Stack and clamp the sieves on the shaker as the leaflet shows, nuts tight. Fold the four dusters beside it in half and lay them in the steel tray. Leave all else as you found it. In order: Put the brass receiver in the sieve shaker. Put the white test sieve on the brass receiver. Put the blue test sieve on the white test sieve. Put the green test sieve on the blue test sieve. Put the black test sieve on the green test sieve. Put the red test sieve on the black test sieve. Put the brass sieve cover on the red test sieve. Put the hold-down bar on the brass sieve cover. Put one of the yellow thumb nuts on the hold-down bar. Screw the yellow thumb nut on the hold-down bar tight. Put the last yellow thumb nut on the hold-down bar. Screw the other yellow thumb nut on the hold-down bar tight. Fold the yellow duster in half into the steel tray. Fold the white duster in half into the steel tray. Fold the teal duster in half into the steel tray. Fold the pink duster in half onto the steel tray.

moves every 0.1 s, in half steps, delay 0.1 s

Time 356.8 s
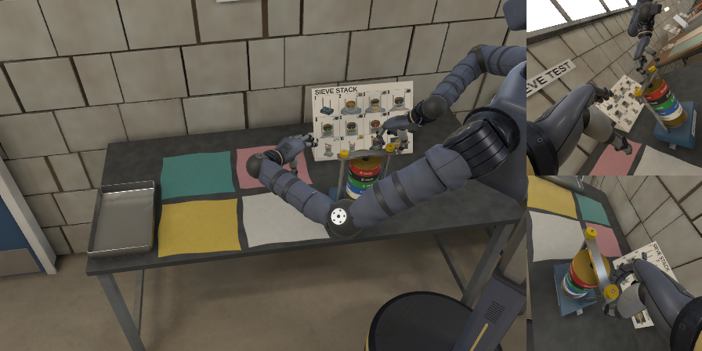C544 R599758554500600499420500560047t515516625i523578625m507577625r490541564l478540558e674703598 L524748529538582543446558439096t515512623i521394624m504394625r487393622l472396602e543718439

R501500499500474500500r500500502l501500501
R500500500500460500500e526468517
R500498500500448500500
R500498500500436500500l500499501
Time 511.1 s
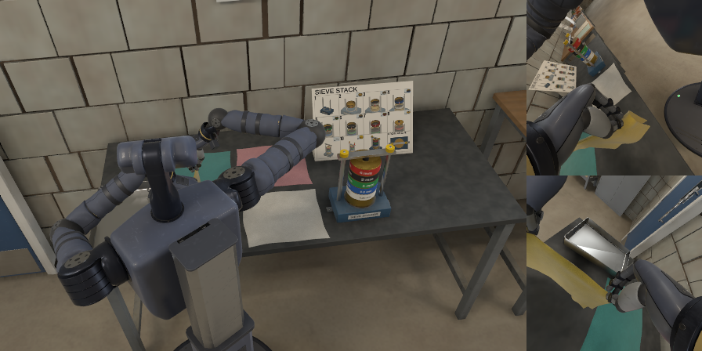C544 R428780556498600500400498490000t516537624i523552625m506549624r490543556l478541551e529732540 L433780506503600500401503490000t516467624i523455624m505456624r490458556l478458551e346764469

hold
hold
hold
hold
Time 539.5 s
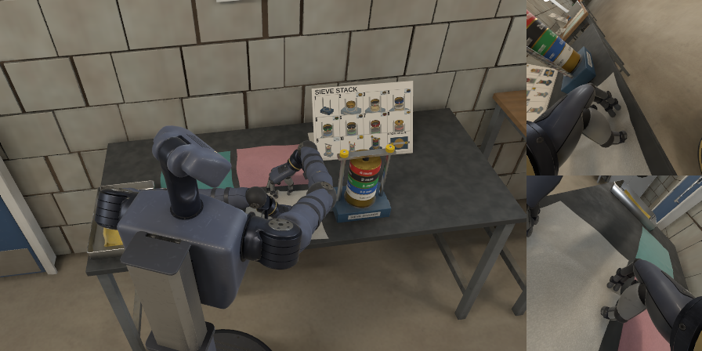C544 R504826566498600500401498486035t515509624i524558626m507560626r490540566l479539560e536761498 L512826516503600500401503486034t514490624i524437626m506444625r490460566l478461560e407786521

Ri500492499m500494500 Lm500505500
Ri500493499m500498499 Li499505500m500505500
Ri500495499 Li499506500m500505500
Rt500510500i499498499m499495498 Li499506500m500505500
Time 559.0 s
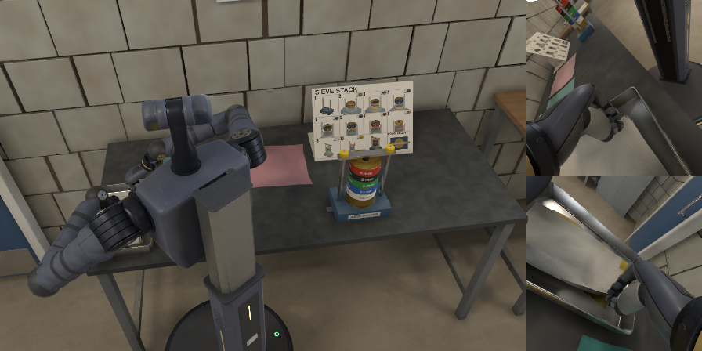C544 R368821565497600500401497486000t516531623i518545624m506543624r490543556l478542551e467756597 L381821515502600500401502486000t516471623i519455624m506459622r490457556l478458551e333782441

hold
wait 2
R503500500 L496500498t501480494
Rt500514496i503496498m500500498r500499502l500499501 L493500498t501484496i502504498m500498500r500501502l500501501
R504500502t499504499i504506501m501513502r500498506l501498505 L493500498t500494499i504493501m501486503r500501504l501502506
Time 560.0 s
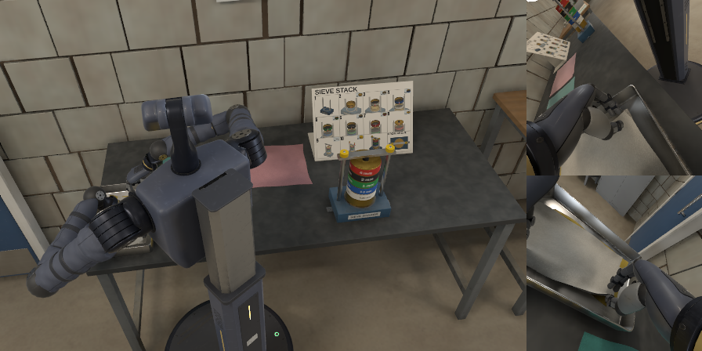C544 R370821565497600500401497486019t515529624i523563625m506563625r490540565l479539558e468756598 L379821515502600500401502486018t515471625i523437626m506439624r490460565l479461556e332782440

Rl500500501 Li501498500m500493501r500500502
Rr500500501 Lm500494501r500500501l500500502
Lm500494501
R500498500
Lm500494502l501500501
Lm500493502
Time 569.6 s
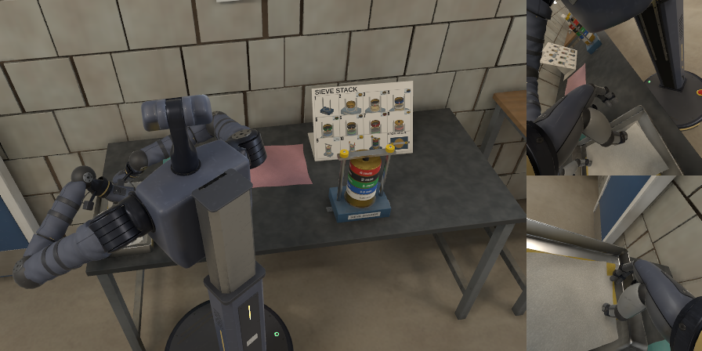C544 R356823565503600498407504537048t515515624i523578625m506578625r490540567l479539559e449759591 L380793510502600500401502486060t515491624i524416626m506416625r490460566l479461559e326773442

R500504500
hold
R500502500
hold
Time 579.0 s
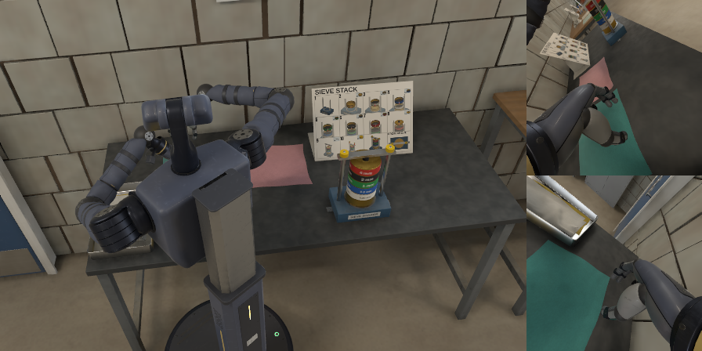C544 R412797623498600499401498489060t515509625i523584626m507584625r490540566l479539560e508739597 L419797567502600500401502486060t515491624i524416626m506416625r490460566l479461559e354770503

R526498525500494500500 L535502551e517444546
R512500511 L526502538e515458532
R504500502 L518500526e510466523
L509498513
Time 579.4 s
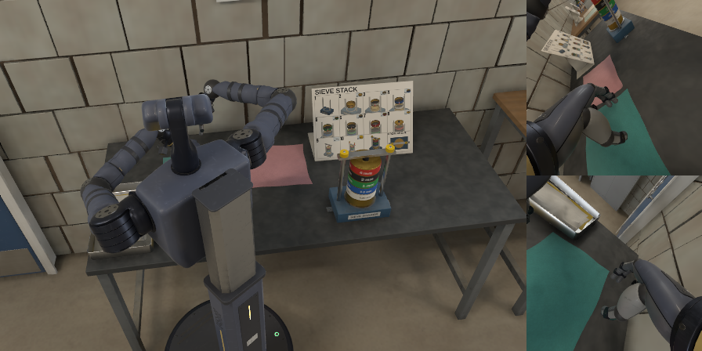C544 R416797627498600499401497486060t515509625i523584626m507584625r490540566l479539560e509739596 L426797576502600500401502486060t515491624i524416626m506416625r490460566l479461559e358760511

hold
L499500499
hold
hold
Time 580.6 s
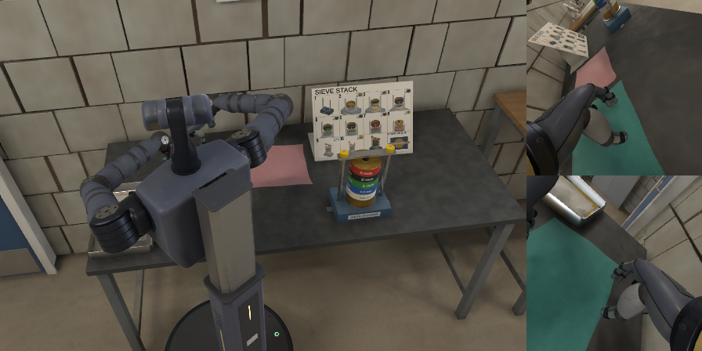C544 R415817626498600499401498486060t515509625i523584626m507584625r490540566l479539560e506746597 L424816576502600500401502486060t515491624i524416626m506416625r490460566l479461559e358762510

R500542500e490510501 L499542499
R499534499 L499534499
R500522500 L500524500
R501518499 L500518500
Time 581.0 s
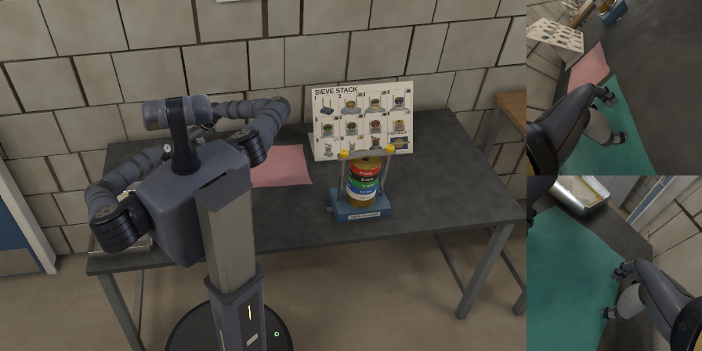C544 R415824626498600499401498486060t515509625i523584626m507584625r490540566l479539560e504749597 L424824576502600500401502486060t515491624i524416626m506416625r490460566l479461559e360766509

R500512500 L500512500
R500508500 L500508500
R500506500 L500506500
hold
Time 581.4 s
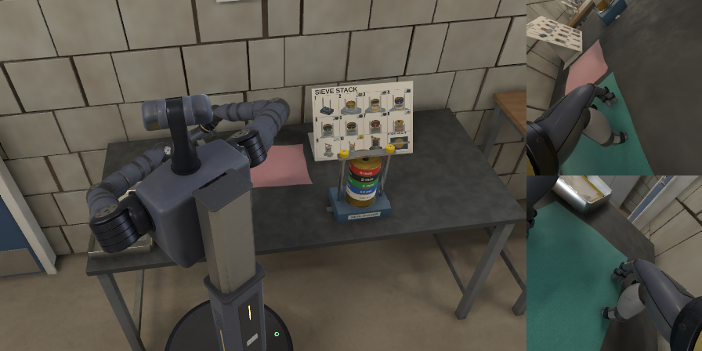C544 R415826626498600499401498486060t515509625i523584626m507584625r490540566l479539560e504749597 L424826576502600500401502486060t515491624i524416626m506416625r490460566l479461559e360767509

L499504499
R500504500 Lt501499500
hold
L500504500
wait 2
Rt500504500i500496500m500496500 Lt501495500i500504500m500504500
Rt500505500m500495500 Lm500505500
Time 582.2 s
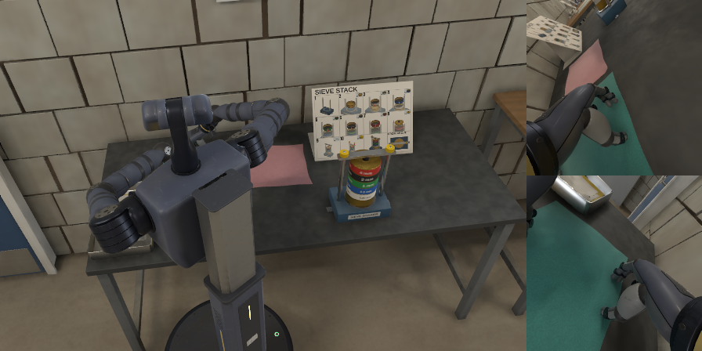C544 R415826626498600500401498486059t515509625i523584626m506583625r490540566l479539560e503750597 L424826576502600501401502486060t514491624i524416626m506416625r490460566l479461559e361767509

Ri500495500m500495500 Li500504500m500505500
Ri500495500m500495500 Lt501495500i500505500m500505500
Ri500495500m500495500 Li500505500m500505500
Rt500505500i500495500m500495500 Li500505500m500505500
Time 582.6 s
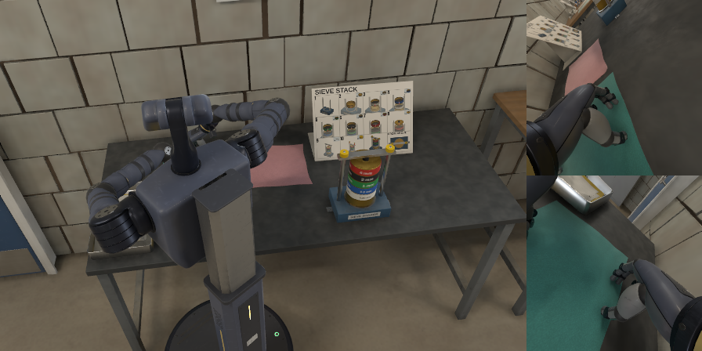C544 R416826626498600500401498486052t515510625i523577626m506577625r490540566l479539560e503749597 L424826576502600501401502486054t514491624i524421626m506423625r490460566l479461559e360767509

Ri500495500m500495500 Lt501499500i500506500m500505500
Ri500494500m500495500 Li500506500m500505500
Rt500505500i500494500m500495500 Li499506500m500505500
Rt500506500i500494500m500495500 Li499507499m500505500
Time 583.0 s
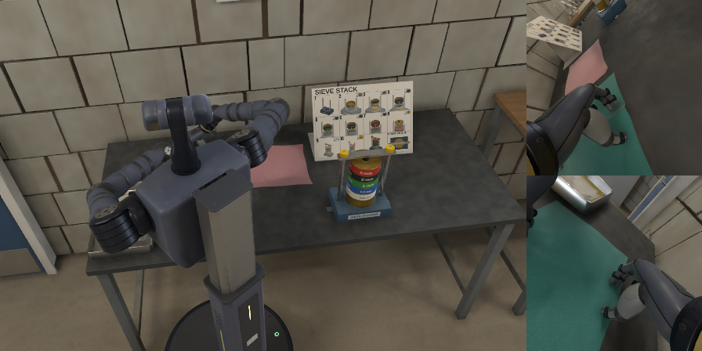C544 R416826626498600500401498486045t515510625i523570626m506571625r490540566l479539560e503749597 L425826576502600501401502486050t514492624i524425626m506429625r490460566l479461559e361767509

Rt500501500i500494500m500495500 Li500507499m500505500
Ri500494500m500495500 Li500507499m500505500
Ri500494500m500495500 Li500505500m500505500
Ri500494500m500495500 Li500504500m500505500
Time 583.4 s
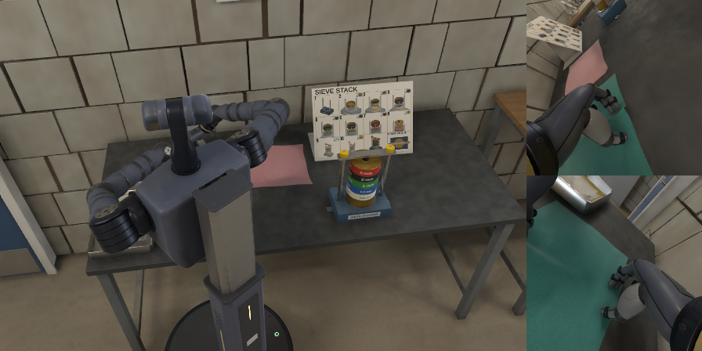C544 R415826626498600500401498486039t515510625i523563626m506565625r490540566l479539560e503749597 L425826576502600501401502486042t514491624i524432625m506435625r490460566l479461559e361767509

Ri500494500m500495500 Li500504500m500505500
Ri500494500m500495500 Li500505500m500505500
Ri500494500m500495500 Li500505500m500505500
Ri500494500m500495500 Li500505500m500506500
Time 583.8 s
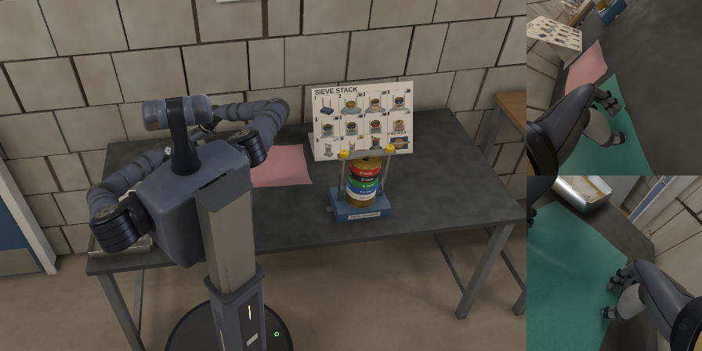C544 R415826626498600500401498486033t515509625i524556626m506559626r490540566l479539560e503750597 L425826576502600501401502486038t514491624i524436626m506441626r490460566l479461559e361767509

Ri500493500m500494500 Li500506500m500506500
Ri500493499m500494500 Li500507499m500506499
Ri500494499m500494500 Li499507499m500506499
Ri500496499m500493499 Li499507499m500506499
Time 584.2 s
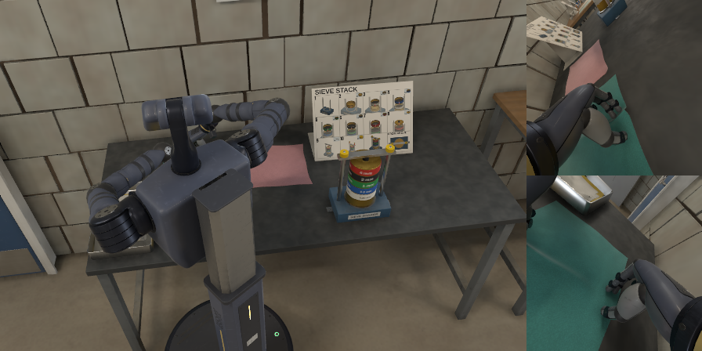C544 R415826626498600500401498486027t515510625i524550625m507554626r490540566l479539560e503750597 L425826576502600501401503486032t515491624i524441626m506446626r490460566l479461559e361767509

Rm500493499 Li500505500m500505500
Rt500515499i499497499m499495497r500500499l500500499 Li500505500m500505500
Rt501525496i497492496m499492495r500500497l500500497 Li500505500m500503500
Rt502532494i496490496m498490494l501500497 Li500506499
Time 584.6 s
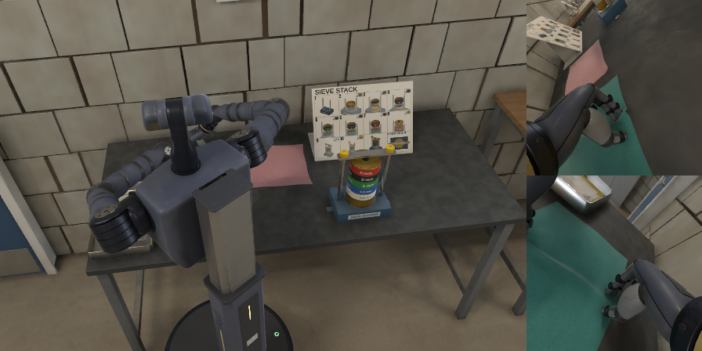C544 R416826626498600500401498486012t515518624i523544623m506546623r490540565l479539559e504750597 L425826576502600501401502486025t515491624i524447626m506453625r490460566l479461559e361767509

Rt502527494m499491496r500500497 Li500506499
Rm499494498r500500497l501501497 Lt500487500i499503499m500503499
Rt501513496i499494497 Lt501478498i498505498m499506497r500500497l500500498
Rt501513496r500500497 Lt502470495i497508496m498509494
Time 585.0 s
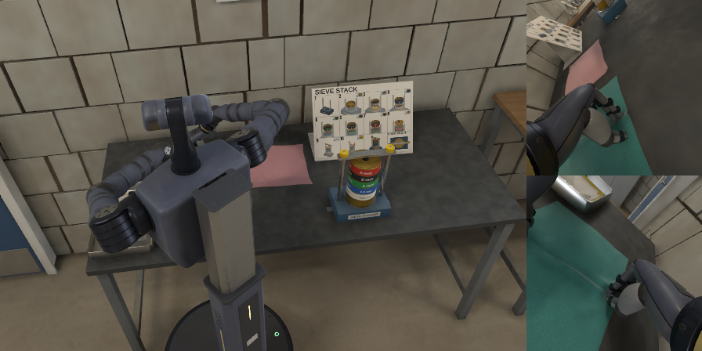C544 R415827626498600499401498486000t516534622i522543623m505539621r491540561l479540555e503750597 L424826576502600501401502486017t515486625i523453624m506456624r490460566l479461559e360767509

Rr500500497l500500498 Lt502470494i497509496m498508495r500500497l501500497
Rt501514496i497495498l500500498 Lt502479495i497508497r500500497
Rm500497498r499501497l500500498 Lm499505497r500500497l501499498
Rl500501498 Lt502481495r500500497l500500498
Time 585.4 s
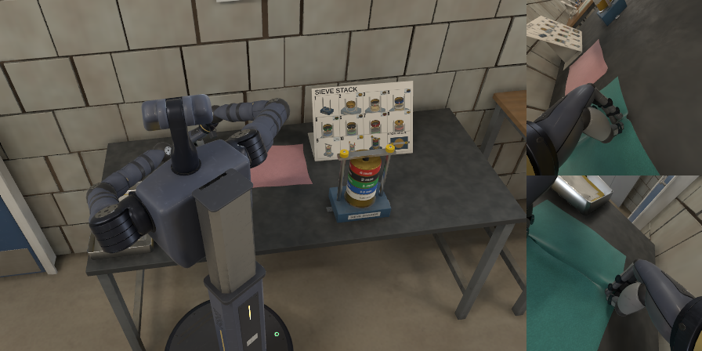C544 R415827626498600499401498486000t516535622i524542623m505539621r490540558l479540553e503750597 L425826576502600501401502486001t515473623i520456623m506458623r490460562l479460556e360767509

Lt502480494i499508496r500500497l500500498
Rt501514495r500501499l500501499 Ll500500498
Rl500501499 Lr500499497l500499498
Rr500502499 Ll500499498
Lr500499498l500499498
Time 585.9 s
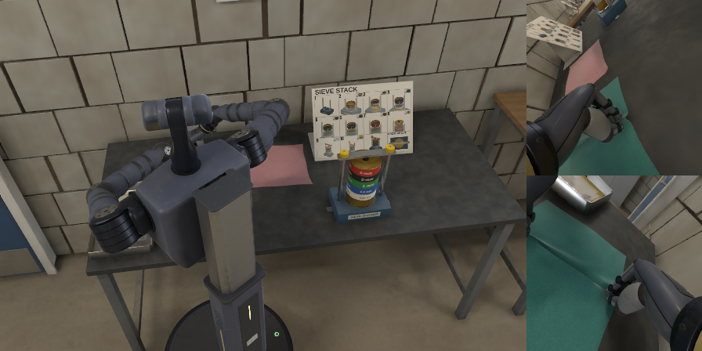C544 R415827626498600499401498486000t516535622i523542623m505539621r490542556l478542551e503750596 L425826576502600501401502486000t515472623i520456623m505458623r490460558l479459553e360767509

R500496500 L499502499r500499498
R500492500 L499496499l500499499
R500488500 L500490500r500499499
R500484500 L500486500r499498499
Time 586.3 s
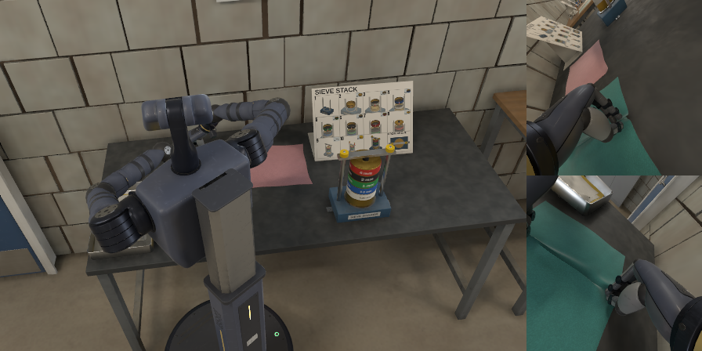C544 R415825626498600499401498486000t516535622i523542623m505539621r490543556l478542551e504749596 L425825576502600500401502486000t515472623i520456623m505458623r490459556l478458551e360767509

R500480500 L500480500
R499478499 L499478499
R499476499i497498499m500501499 L500476500e491482505
R500476500 L500476500
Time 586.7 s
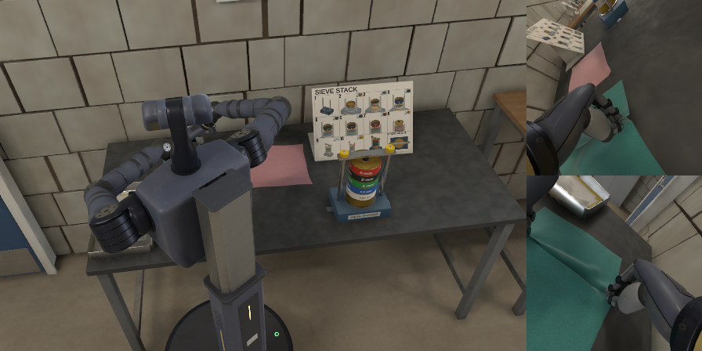C544 R415820626498600499401498486000t515535622i523542623m505540621r490543556l478542551e505747597 L425821576502600501401502486000t515472623i520456623m505458623r490457556l478458551e358764509

R500484500t501507498i499501500m500504501r500501498l500501499 L500484500
Rt500497501i501504501m501506503l500501498
Rt500494501i502504501m501506503r499500500l500500501
Ri501505501r500499503l501498503
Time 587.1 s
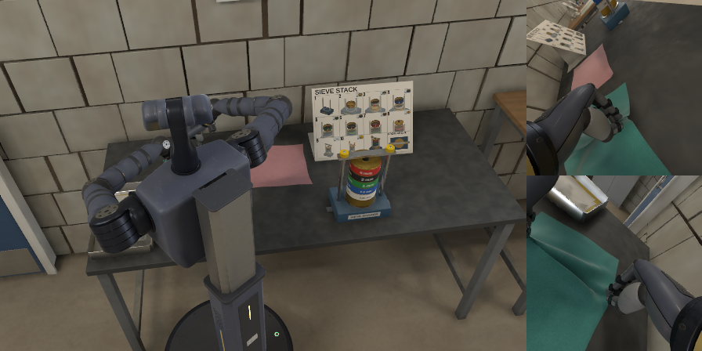C544 R415818626498600499401498486000t515534623i522545624m506545623r490544554l478543549e506746597 L425818576502600501401502486000t515472623i520456623m505458623r490457556l478458551e358763509

Rt500500499i501503501m500501500r500498504l501498504
Rt501511497i500499499m499496497r500499503
Rt502518494i498495497m499492495r500500501l500500501
Rt500501502i502506502m501504502r500498508l500498507
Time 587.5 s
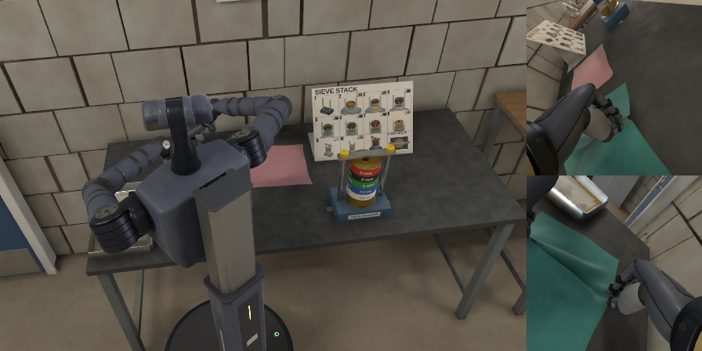C544 R415818626498600499401498486000t515535622i522544623m505545622r490542559l478541553e506746597 L425819576502600500401502486000t515472623i520456623m505458623r490457556l478458551e358763509

Rt500500502
R499500499i503507502m501506503r500499506
Rt500504500
Rt501505500i501504501
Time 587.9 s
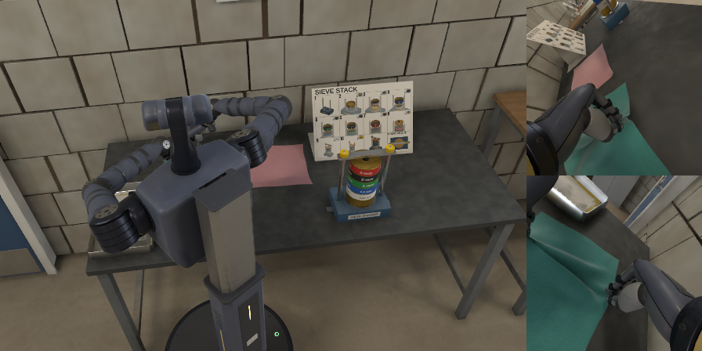C544 R415818626498600499401498486000t515535624i523547624m507550625r490540566l478539560e506746597 L425819576502600500401502486000t515472623i520456623m505458623r490457556l478458551e358763509

hold
R500500500t500505500
Rt500495500i502513501m500511500
Rt500486500i501520501m500517500
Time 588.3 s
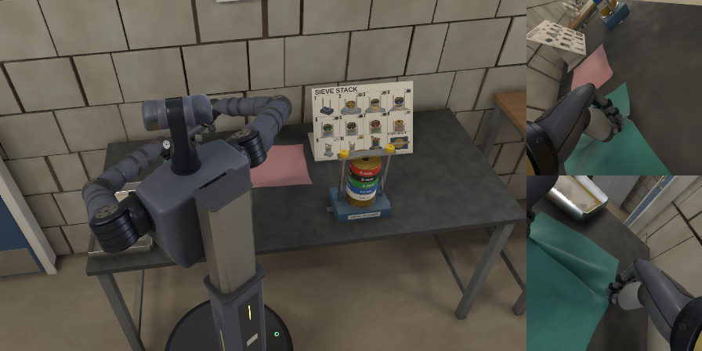C544 R415818626498600499401498486000t515538624i524550626m507552625r490540566l478539560e506746597 L425819576502600500401502486000t515472623i520456623m505458623r490457556l478458551e358763509

Rt500477500i502529501m500526500
Rt500473500i501530500m500526501
Rt500478499i499523499m500523500
Rt500486500i498513499
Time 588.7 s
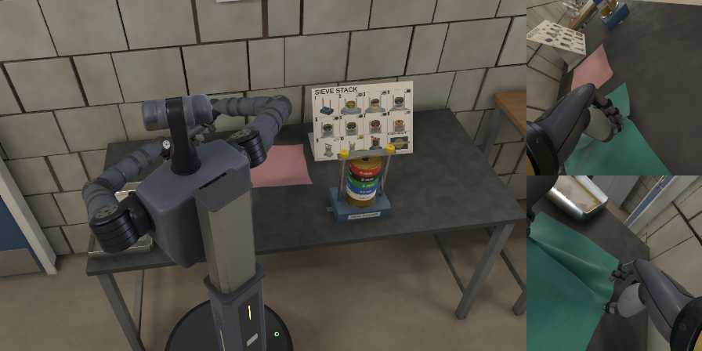C544 R415819626498600499401498486057t515511625i525584626m507583626r490540566l478539560e506746597 L425819576502600500401502486000t515472623i520456623m505458623r490457556l478458551e358763509

hold
Ri500502500
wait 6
R499506496501500499500
R498514491
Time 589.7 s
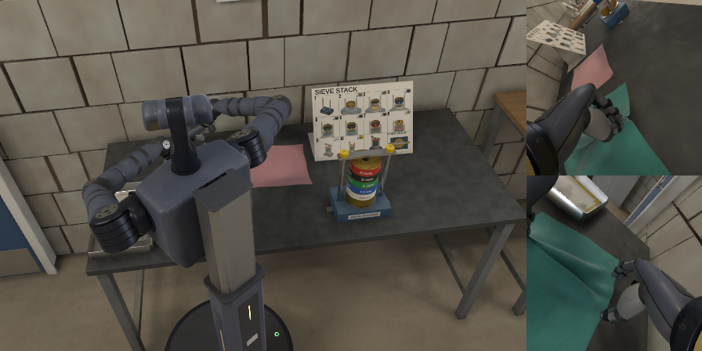C544 R415819626498600499401498486070t514504625i524589626m507589625r490540566l478539560e506746597 L425819576502600500401502486000t515472623i520456623m505458623r490457556l478458551e358763509

R497522494
R500526497
R500522500
R500518500
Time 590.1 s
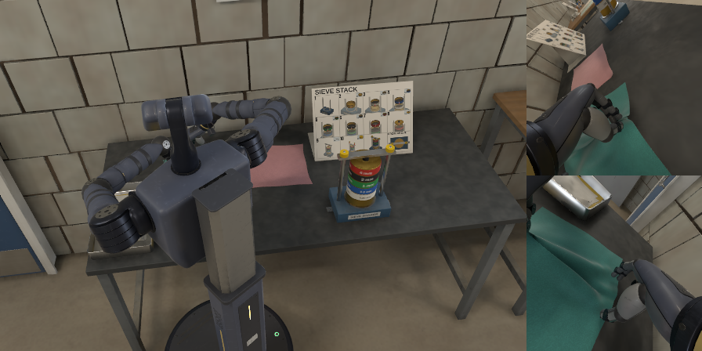C544 R415824625498600500401498486070t514504625i524589626m507589625r490540566l478539560e504749596 L425819576502600500401502486000t515472623i520456623m505458623r490457556l478458551e358763509

R500514500
R500512500
R500508500
R500506500
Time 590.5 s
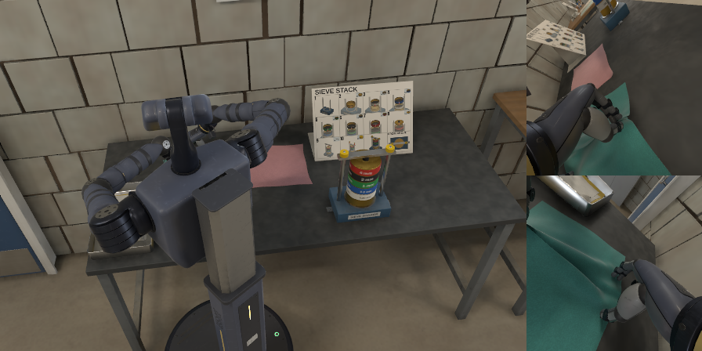C544 R415826625498600500401498486070t515504625i524589626m507589625r490540566l478539560e504750596 L425819576502600501401502486000t515472623i520456623m505458623r490457556l478458551e358763509

hold
R501506499m500499500 L500500500
Rt501505500i500498500m500497500r500500499l501500499
Rt501510500i499495500m499495500r500500497l501500497
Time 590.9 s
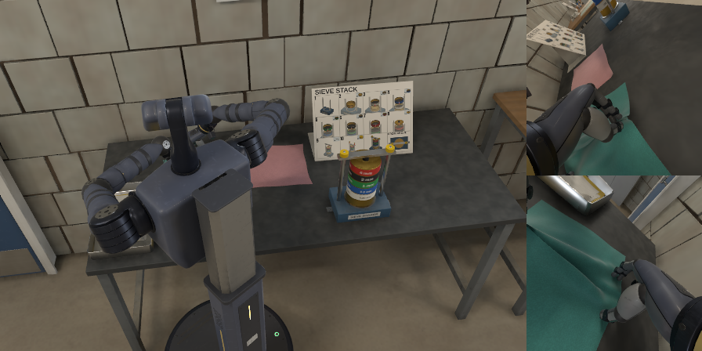C544 R415826625499600500401499486071t515503625i524589626m507589625r490540566l478539560e503750596 L425818576502600501401502486000t515472623i520456623m505458623r490457556l478458551e358763509

Rt501511500i499495500m499495500
Rt501509500i500496500m500496500r500500497
Rt501510500i500497500m500496500r500500497l501501497
Rt501518499i500493500m500492499
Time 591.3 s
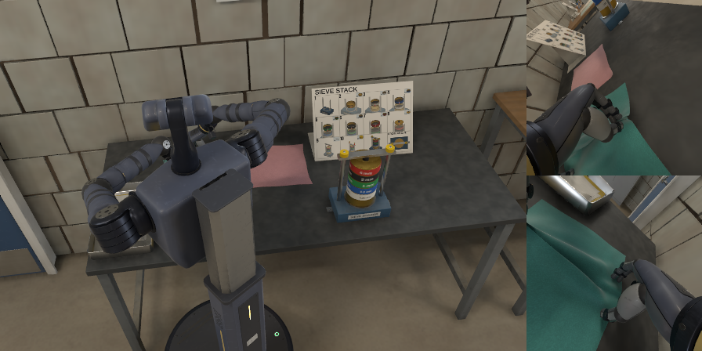C544 R415826625499600500401499486064t515506624i523584625m506585625r490540563l479539557e504750596 L425818576502600501401502486000t515472623i520456623m505458623r490457556l478458551e358763509

Rt502526497i499490499m500489498r500500497
Rt502526497i500490499m500489498r500500497l500500498
Rt502525496i500490499m500490499l500500498
Rt501519496i500489499m500490499r500501498l500500498
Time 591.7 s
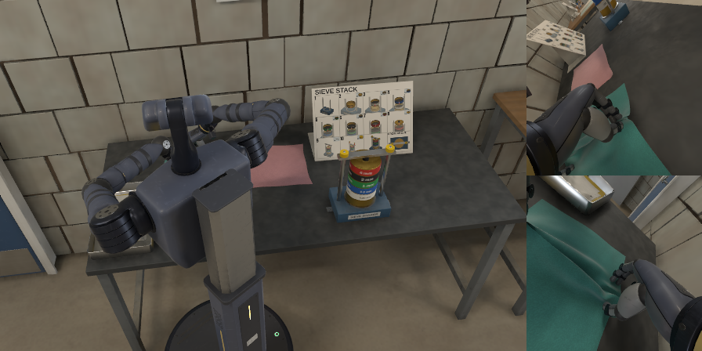C544 R415827625499600500401499486034t516525623i523574625m506573623r490540559l479540554e504750596 L425818576502600501401502486000t515472623i520456623m505458623r490457556l478458551e358763509

Rt501513497i500489499m500490499r500501498l500501498
Rt500509498i499489498m500491499
Rt500508498i499490498m500493499r500501499
Rt500506499i499491498m500494499r499501499l500501499
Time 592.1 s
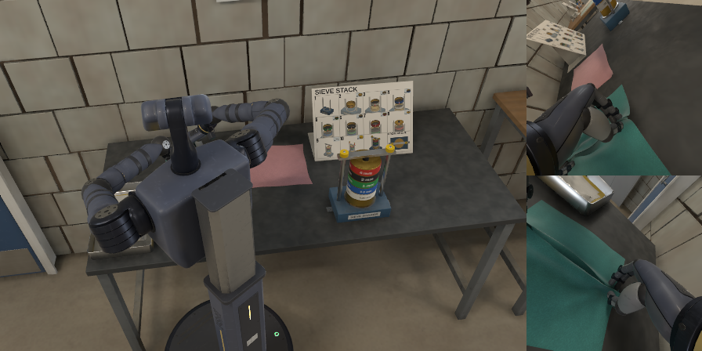C544 R414827625498600500401498486008t517540620i523565624m506563622r490541557l479540552e503750596 L424818576502600501401502486000t515472623i520456623m505458623r490457556l478458551e358763509

Rt500506499i500492499m500495499
Rt500505499i500493499m500495500r499501499
Rt500507498i500492498m500494499r500502499
Rt500508497i499492498m499493498
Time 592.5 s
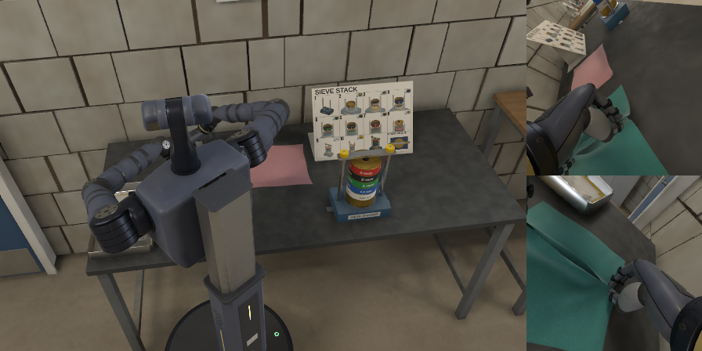C544 R415827625498600500401498486000t517544620i523559624m506558623r490542556l478541551e504750596 L424818576502600501401502486000t515472623i520456623m505458623r490457556l478458551e358763509

Rt501509497i499492498m499493498
Ri499491498
Rt501510496m500493497
Ri499491497m500493497
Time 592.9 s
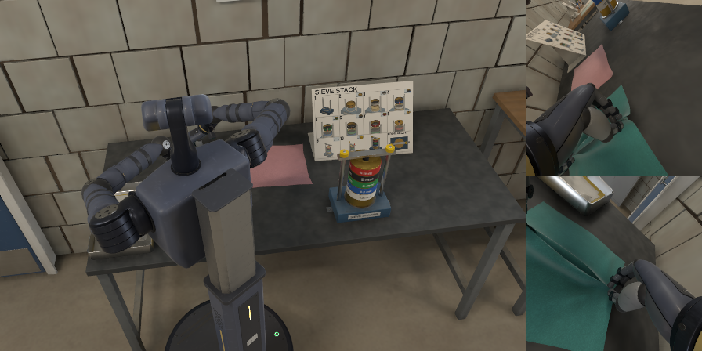C544 R415826625498600500401498486000t517544621i524558624m506555623r490543556l478541551e504750596 L425818576502600501401502486000t515472623i520456623m505458623r490457556l478458551e358763509

Rt500511496i498491497
hold
Ri498490497
Rt500512495m500493497
hold
Ri498489496m500492497
hold
Rt500513495
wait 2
R501502499
R501496499m499492496
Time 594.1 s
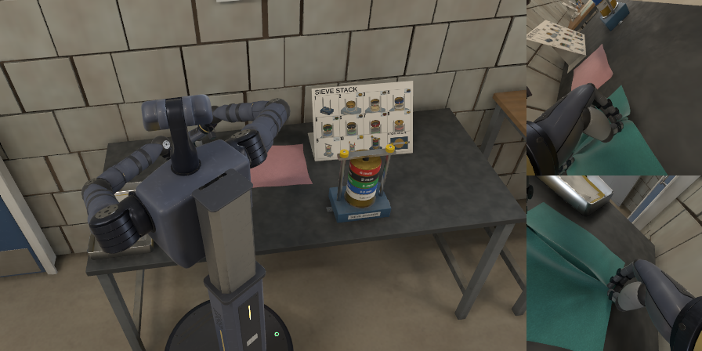C544 R415826625498600500401498486000t517544621i523557625m506555624r490543556l478541551e504750596 L425818576502600501401502486000t515472623i520456623m505458623r490457556l478458551e358763509

R500490500
R499484499
R499480499i498489496e501484504
R500476500
